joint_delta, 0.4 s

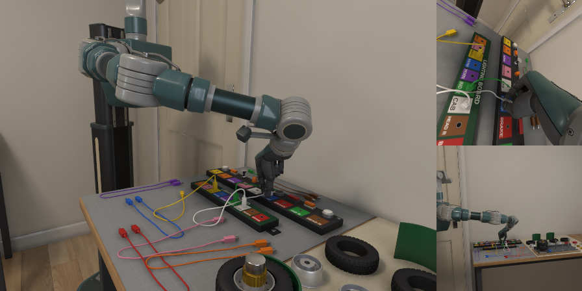R joints 80 25 -93 53 -56 86 69, 582 -79 35, 4 5 -100, -69 72 1, 0, tips 16 37 124, 17 56 126, 7 45 63, -10 43 56, -22 42 51. Torso joints 640. Base. Camera 810 -708 293, -50 84 -21, 86 52 3

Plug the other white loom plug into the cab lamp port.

R498501500501498496496501t502515495i502485494m500500500r500500500l500500500 B500500500
